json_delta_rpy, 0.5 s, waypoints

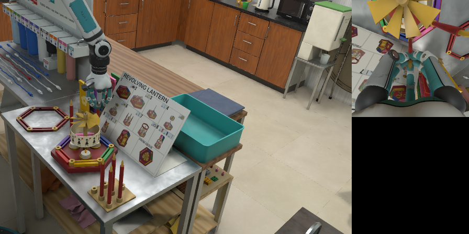R 551 -157 988, 0 0 -100, 56 83 0, 8, tips 0 -12 146, 11 -4 146, 7 9 146, -7 10 146, -12 -4 146. Base. Camera -258 -1159 1715, 70 51 -50, 65 -75 14

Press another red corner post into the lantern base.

{"arm": {"position": {"x": -1.6, "y": 0.0, "z": -7.2}, "rotation": {"roll": 0.0, "pitch": 0.1, "yaw": 0.0}, "grip": 0.00, "thumb": {"thumb_x": 0.0, "thumb_y": 16.7, "thumb_z": -10.3}, "index": {"index_x": -24.0, "index_y": 8.0, "index_z": -17.1}, "middle": {"middle_x": -13.9, "middle_y": -19.0, "middle_z": -17.1}, "ring": {"ring_x": 15.1, "ring_y": -20.3, "ring_z": -17.2}, "little": {"little_x": 22.2, "little_y": 7.1, "little_z": -16.2}}}
